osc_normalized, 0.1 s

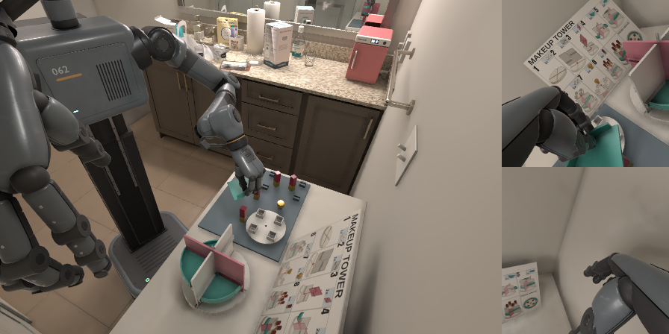R 702 -168 578, -2 23 -97, 86 -49 -14, 96, tips 17 -13 122, 29 106 123, 6 107 125, -18 107 121. L 522 207 178, 1 -2 -100, -100 -5 -1, 0, tips 17 -39 123, 24 -54 124, 6 -52 124, -13 -42 56. Camera 910 -172 769, -52 52 -68, 69 72 3

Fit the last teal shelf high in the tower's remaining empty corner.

[0.000, 0.000, 0.000, 0.000, 0.000, 0.000, -1.00, 0.000, 0.000, 0.000, 0.000, 0.000, 0.000, 0.000, 0.000, 0.000, 0.000, 0.000, 0.000, 0.128, -0.083, 0.079, -0.003, 0.000, 0.182, 1.00, 0.000, 0.000, 0.000, 0.000, 0.000, 0.000, 0.000, 0.000, 0.000, 0.000, 0.000, 0.000]
